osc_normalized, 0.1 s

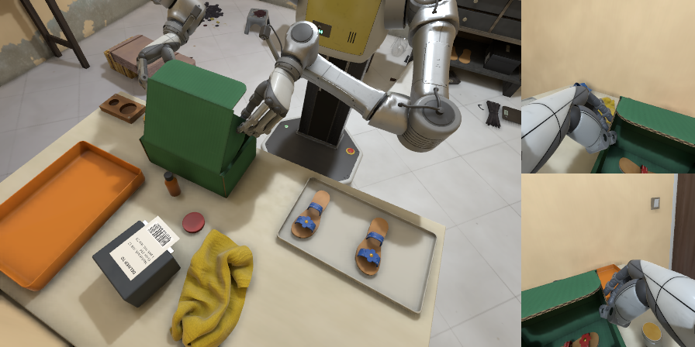R 648 -272 168, 54 51 -67, 78 -60 18, 12, tips 17 38 133, 24 74 137, 6 60 134, -11 58 131. L 644 -42 168, 56 -50 -66, -76 -62 -18, 12, tips 17 -39 133, 24 -74 136, 6 -60 135, -12 -59 131. Base. Camera 1038 203 619, -52 -26 -81, -47 88 2

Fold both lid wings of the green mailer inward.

[-0.022, -0.005, -0.043, 0.002, -0.038, 0.003, 1.00, 0.000, 0.000, 0.000, 0.000, 0.000, 0.000, 0.000, 0.000, 0.000, 0.000, 0.000, 0.000, -0.019, 0.003, -0.043, -0.006, -0.040, 0.001, 1.00, 0.000, 0.000, 0.000, 0.000, 0.000, 0.000, 0.000, 0.000, 0.000, 0.000, 0.000, 0.000, 0.000, 0.000, 0.000]
